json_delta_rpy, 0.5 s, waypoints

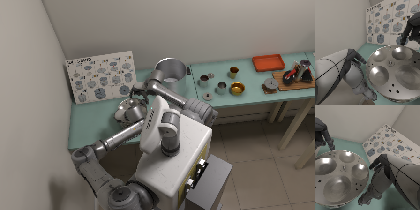R 523 -393 141, -1 18 -98, 100 7 0, 67, tips 9 -6 133, 13 107 134, 7 47 76, -11 45 67. L 503 -233 141, 3 -17 -99, -98 -17 0, 68, tips 9 6 133, 15 -108 135, 7 -47 76, -11 -44 68. Base. Camera -208 413 1564, 35 -47 -81, -84 -54 -5

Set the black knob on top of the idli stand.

{"right": {"position": {"x": 4.0, "y": -23.1, "z": -6.3}, "rotation": {"roll": -1.2, "pitch": -0.1, "yaw": 0.7}, "grip": 0.56, "thumb": {"thumb_x": 1.3, "thumb_y": 6.9, "thumb_z": 0.5}, "index": {"index_x": 2.8, "index_y": -7.5, "index_z": 0.9}, "middle": {"middle_x": 0.0, "middle_y": -0.1, "middle_z": 4.6}, "ring": {"ring_x": 0.0, "ring_y": -1.2, "ring_z": 3.5}}, "left": {"position": {"x": -3.4, "y": 24.2, "z": 1.6}, "rotation": {"roll": -0.5, "pitch": 0.0, "yaw": -1.0}, "grip": 0.61, "thumb": {"thumb_x": -0.1, "thumb_y": -3.5, "thumb_z": 1.0}, "index": {"index_x": 0.9, "index_y": 3.9, "index_z": 1.0}, "middle": {"middle_x": 0.0, "middle_y": 0.0, "middle_z": 3.5}, "ring": {"ring_x": 0.0, "ring_y": 0.0, "ring_z": 3.5}}, "base": {"forward": -0.1, "left": -0.2, "turn_left": 0.0}}
